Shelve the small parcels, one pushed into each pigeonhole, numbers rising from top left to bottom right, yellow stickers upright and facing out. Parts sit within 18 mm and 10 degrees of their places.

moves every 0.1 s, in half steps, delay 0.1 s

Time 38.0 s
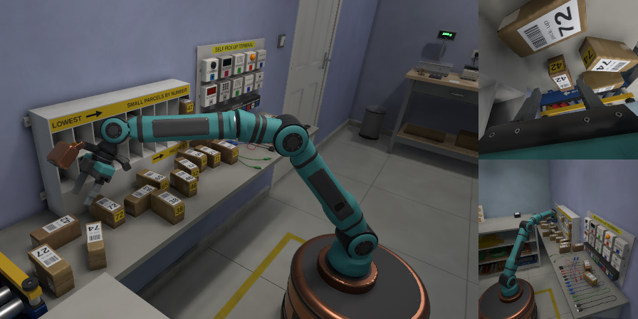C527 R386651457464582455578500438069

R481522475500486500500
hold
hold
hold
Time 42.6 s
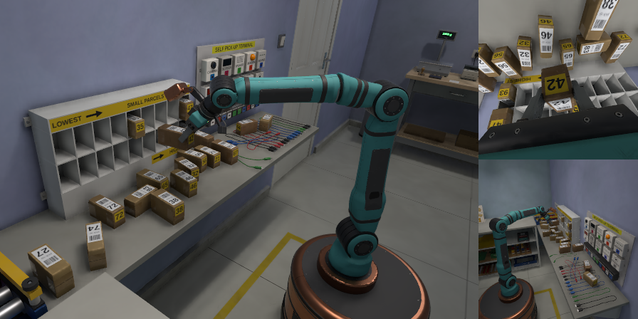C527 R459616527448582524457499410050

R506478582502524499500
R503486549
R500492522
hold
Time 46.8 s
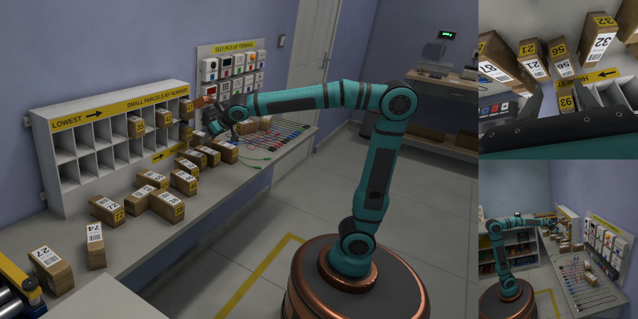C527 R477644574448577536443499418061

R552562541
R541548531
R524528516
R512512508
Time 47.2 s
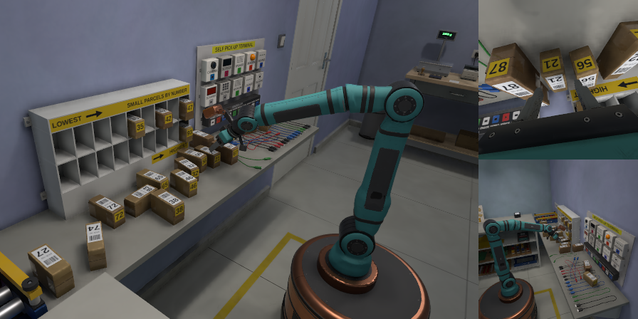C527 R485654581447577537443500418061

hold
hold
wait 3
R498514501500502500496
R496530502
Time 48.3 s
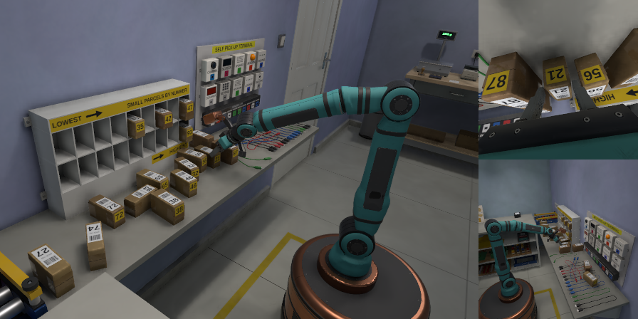C527 R484662582448577537442500419053

R498520501
hold
hold
R502498499501500502496
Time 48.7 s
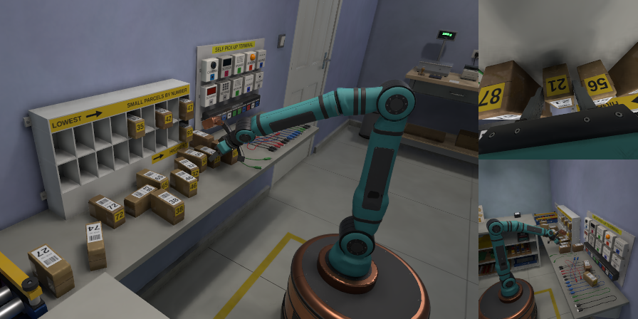C527 R483666582448577537442500419053

hold
R502498499500500500496
hold
R502496499
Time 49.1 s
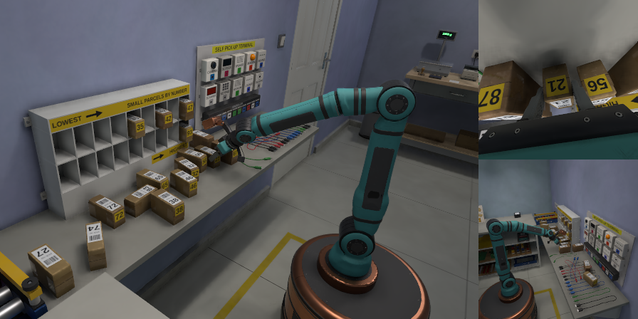C527 R483666582448577537442500419049

R502484499
R504468498
R507450497501502502500
R511442495501504502500
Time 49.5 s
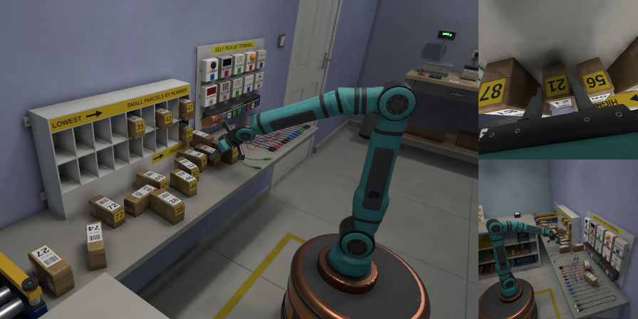C527 R483662582448577537442500419049

R513444495501506502500
R511454495500506500500
R507470497
hold
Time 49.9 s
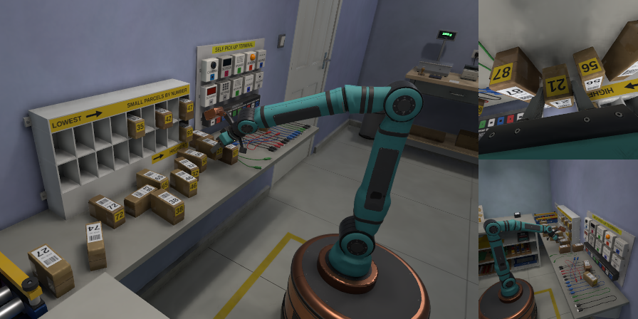C527 R485654581449577539439500421049

hold
hold
R507476497
R514450492
R521422487
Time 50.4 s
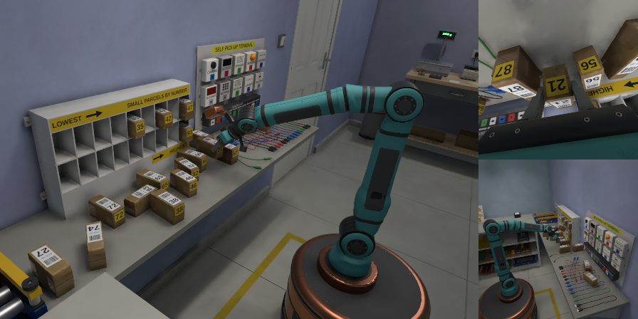C527 R485652581449577539439500421049

R519408479501498502500
R506408463
R491410441
R469422420
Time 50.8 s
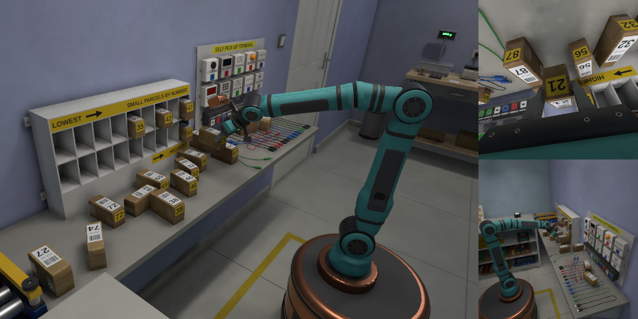C527 R488637576448576539440500420049

R454430404
R444444396
R438454392500498500500
R434462389
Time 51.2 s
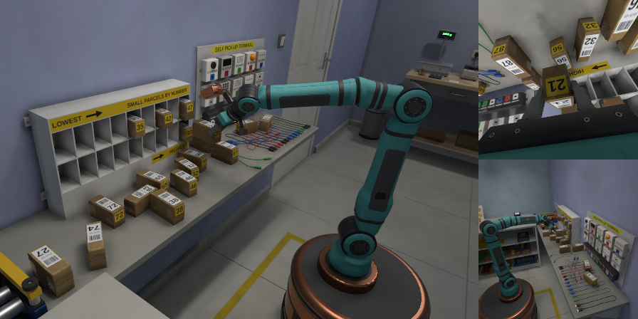C527 R480626560449576539439500420049

R431468390
R428472389
R427476392498498501500
R426478390498496501500
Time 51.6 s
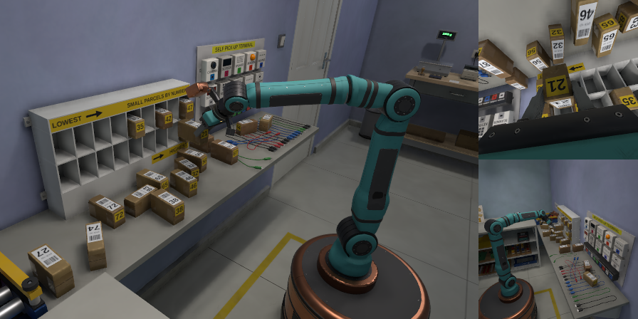C527 R467620541449577539440500420049

R427480392
R426482390
R426484390501498502500
R426486390
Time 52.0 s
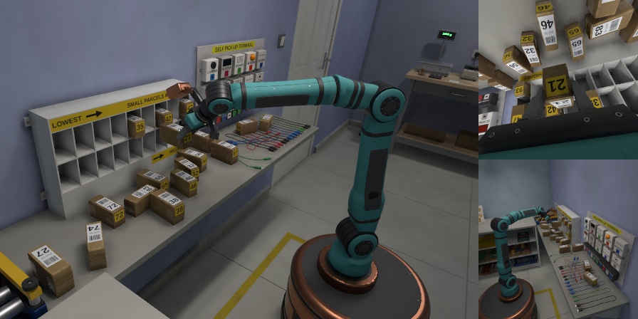C527 R454617521448577538441500419049

R425486393501496502500
R425486393
R425486393
R425488393
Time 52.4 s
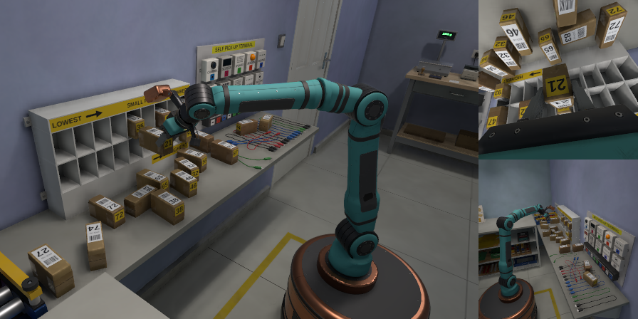C527 R440615502448576537442500418049

R426488394498498501500
R425488393
R423486393500496500500
R423486393
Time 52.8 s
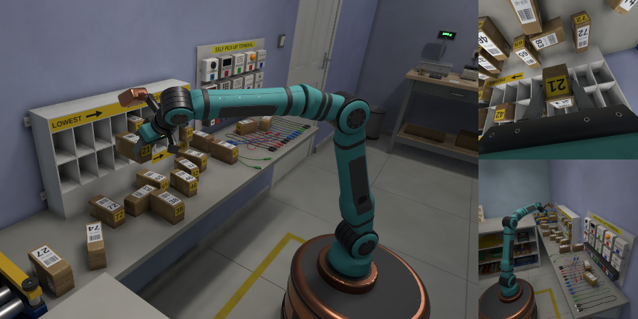C527 R426613482447577536443500418049

R424488395501496502500
R430488404
R436488414
R449490435
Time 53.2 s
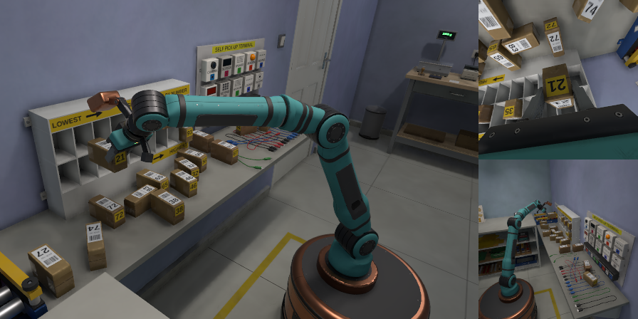C527 R413612464447577536444500417049

R464492454
R481494475
hold
hold
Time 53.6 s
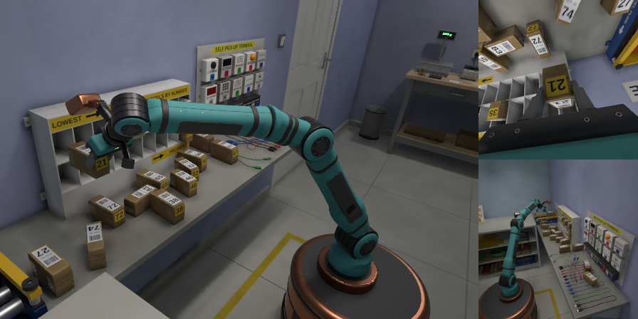C527 R406611456446577536445500417049

hold
hold
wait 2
R502494504
hold
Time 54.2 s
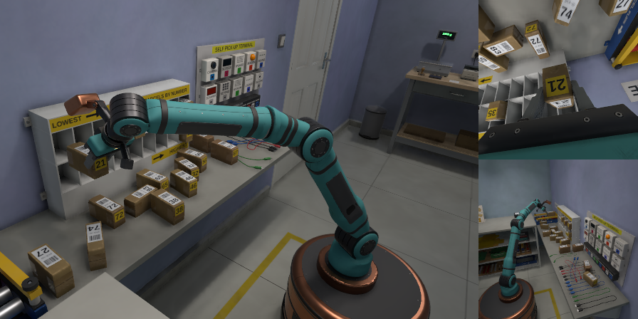C527 R406611456446576536445500417049

hold
hold
hold
R486496512
R467496525
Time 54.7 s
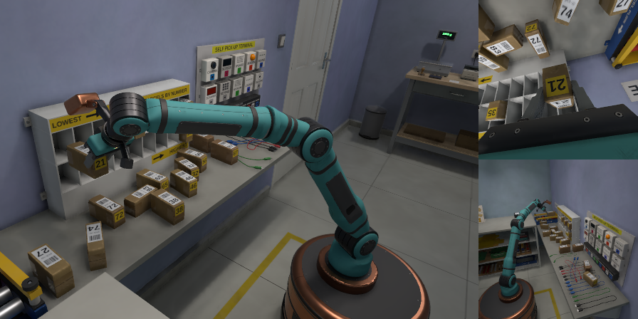C527 R406611456446576536445500417049

R445498540
R435498547
R430494551
R432496550
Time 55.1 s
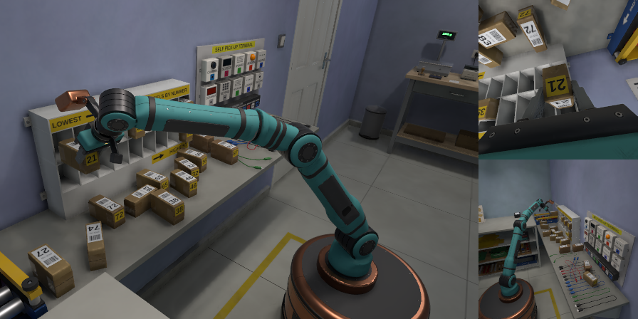C527 R395611464447577536445500417049

R437496546
R442496544
R452496535
R460500530
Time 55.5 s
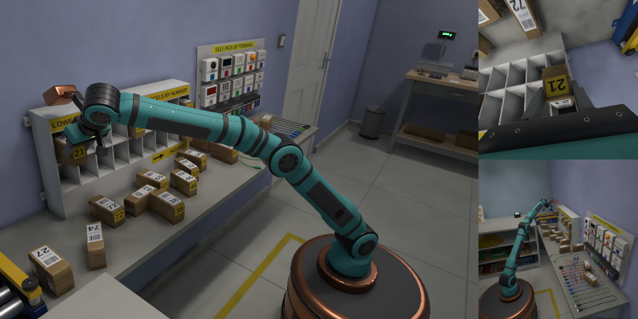C527 R384611471447577536445500417049

R474502520
R484502513
R491502510
R493504509
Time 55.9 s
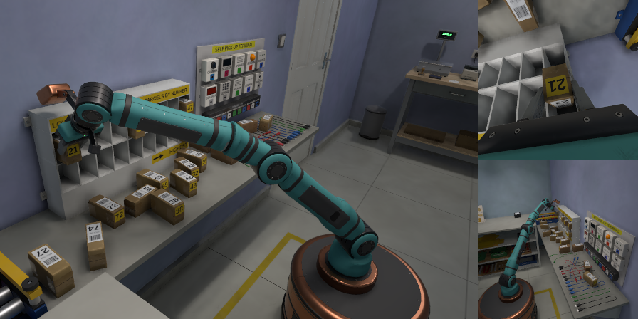C527 R379612473446576536445500417049

R495504509
hold
hold
hold
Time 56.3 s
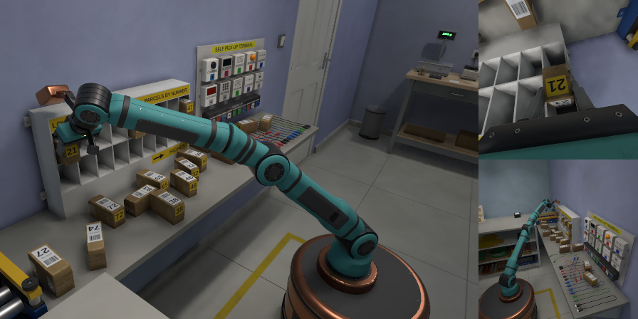C527 R378613474446576536445500417049

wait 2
R503498501500498500510
R504498500500498500508
R506496500
R510496498
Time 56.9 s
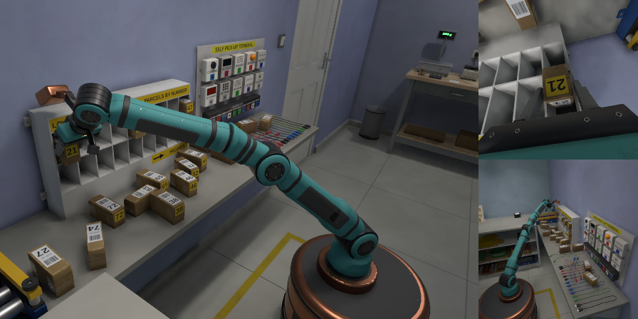C527 R378613474446577535445500416057

R517496493
R529498486
R548496474
R565496464
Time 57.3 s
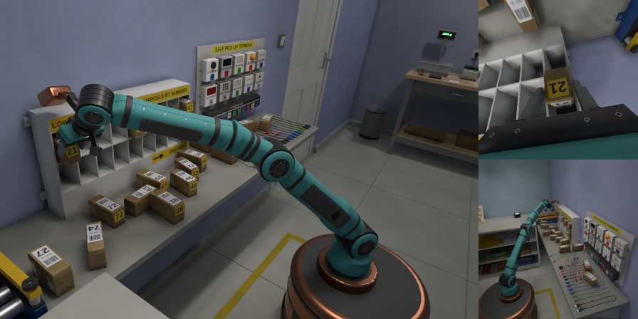C527 R381613472446576535445500416057

R578502463500502500500
R581510471
R582520483500504500500
R584526489497506499510
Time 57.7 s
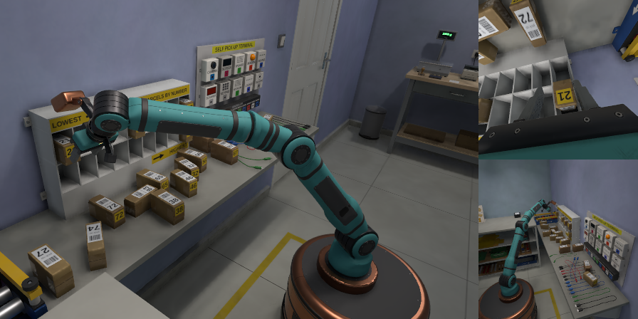C527 R395615466446576536444500417057

R588530498
R592536503497506499500
R596540508500506500500
R600544512
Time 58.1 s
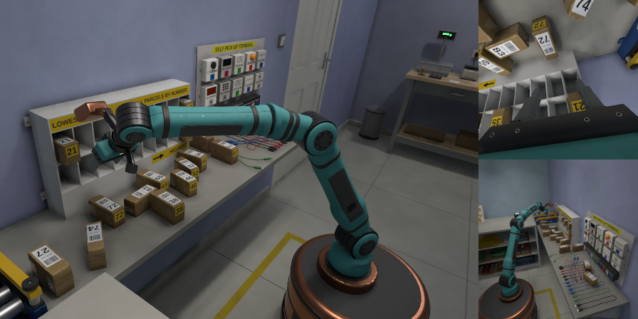C527 R411622466448576538441500419067

R601548519500504500500
R601550525
R605556528499502498500
R607560529499502498500
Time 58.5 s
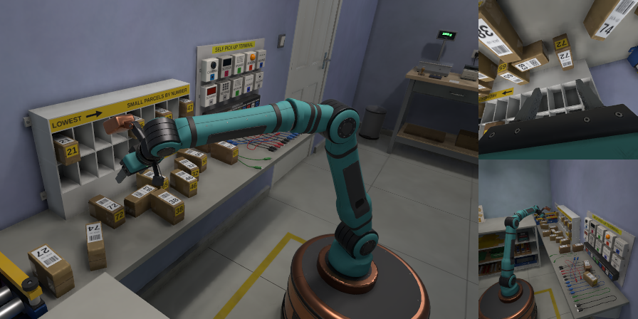C527 R428631470448576539440500420067

R608564531
R609566533
R604566532
R597562529499502498500
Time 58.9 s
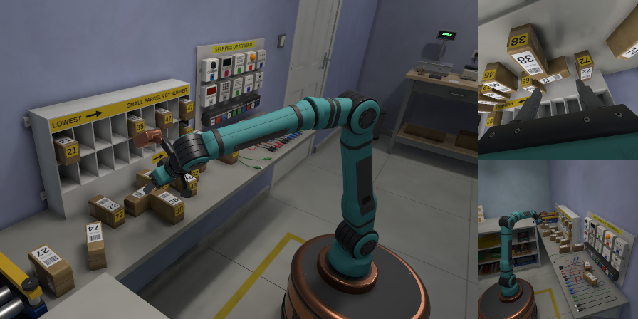C527 R447643475448576539439500420067

R580550525
R562540518
R537522511
R518508506
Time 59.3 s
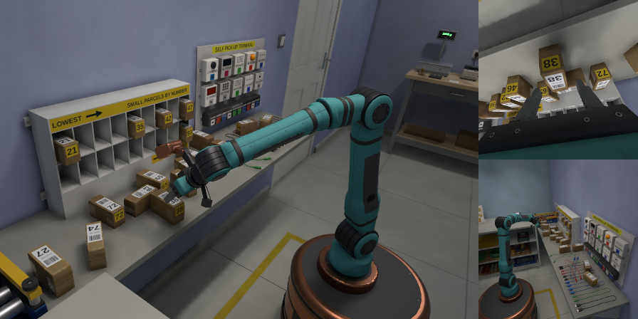C527 R459651478449577539439500421067

hold
hold
hold
R499514503500500500496
R498530505
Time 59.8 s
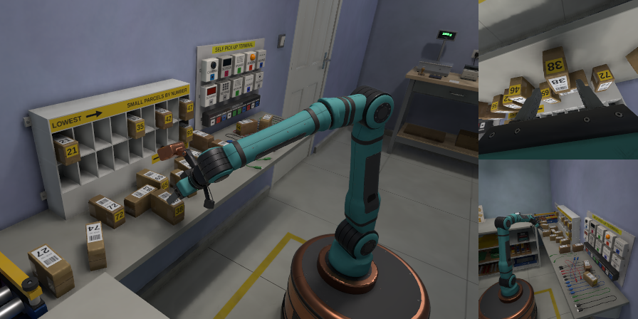C527 R459652478449577539439500421063

R494546507501500502495
R494546507
R494540507500500500497
R498532505
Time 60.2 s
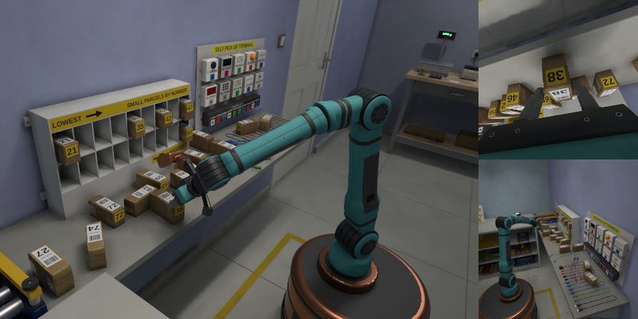C527 R458660479449576540439500421055

R500518504
R501508502
hold
R501498502500500500496
